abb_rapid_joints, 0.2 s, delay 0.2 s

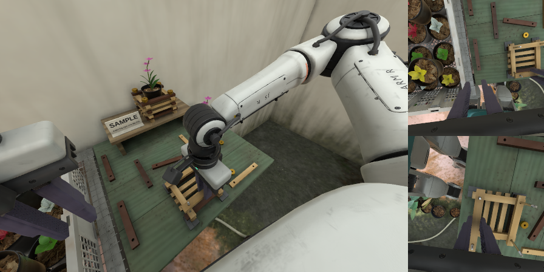R joints 114 36 -114 131 -81 71 -12, 312 -126 896, 0 -1 -100, 98 21 0, 19. L joints 106 37 -74 125 116 -103 -75, 302 121 1048, 0 0 -100, 21 -98 -1, 28. Torso joints 330. Base. Camera 144 -38 1304, 65 -33 -68, -45 -89 0
T_ROB_R: MoveAbsJ [113.7,35.7,-114.1,131.4,-81.5,70.8,-12.2], vmax, fine, tool0;
T_ROB_R: g_MoveTo 18.9;
T_ROB_L: MoveAbsJ [106.1,36.7,-74.1,124.5,116.0,-103.1,-74.9], vmax, fine, tool0;
T_ROB_L: g_MoveTo 27.9;
Set_torso [330.0];
Set_base [0.0,0.0,0.0];

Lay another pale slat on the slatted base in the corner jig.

T_ROB_R: MoveAbsJ [109.6,34.0,-118.7,131.0,-88.8,66.8,-9.7], vmax, fine, tool0;
T_ROB_R: g_MoveTo 0.0;
Set_base [-0.2,0.0,0.0];
